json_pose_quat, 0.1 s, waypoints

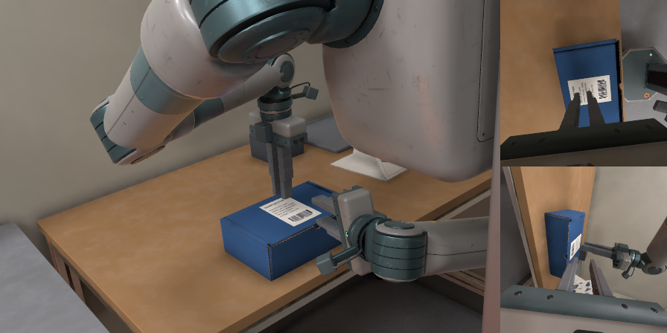R 375 -53 927, 95 -25 -21, 22 2 98, 30. L 545 -82 900, 1 0 -100, -100 -7 -1, 17. Base. Camera -343 500 1402, 80 -46 -38, -53 -84 -10
{"right": {"position": [0.375, -0.053, 0.927], "rotation": [0.512, 0.597, 0.497, 0.367], "gripper": 0.030}, "left": {"position": [0.545, -0.082, 0.900], "rotation": [0.003, -0.733, 0.680, -0.003], "gripper": 0.017}, "base": [0.000, 0.000, 0.000]}

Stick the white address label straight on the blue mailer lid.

{"right": {"position": [0.349, -0.045, 0.946], "rotation": [0.515, 0.596, 0.493, 0.370]}, "left": {"position": [0.508, -0.085, 0.886], "rotation": [-0.002, -0.730, 0.683, 0.003], "gripper": 0.030}, "base": [0.000, 0.001, -0.001]}
